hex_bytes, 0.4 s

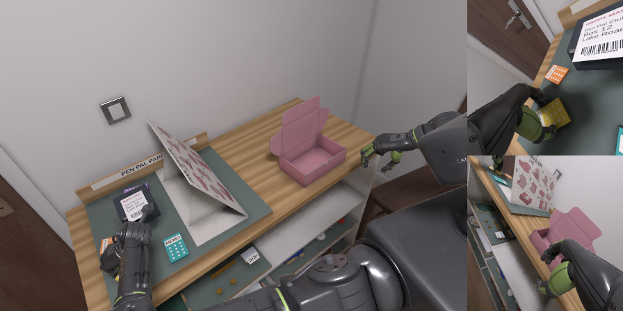R 377 656 642, -16 98 9, -88 -19 44, 40, tips 15 19 124, 24 74 125, 7 74 126, -10 40 66, -22 39 60. L -406 748 403, 0 100 -1, 98 0 -18, 44, tips 15 -17 124, 23 -76 125, 6 -76 125, -9 -41 57, -21 -40 52. Base. Camera 785, -8 66 75, 99 12 0

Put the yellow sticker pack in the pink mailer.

8018048018008008009528008008008008008008008008008008008008008008007FC7FF75E800800800B588027C37F57F58337F48038327F87F27EB7FC800800800800800800
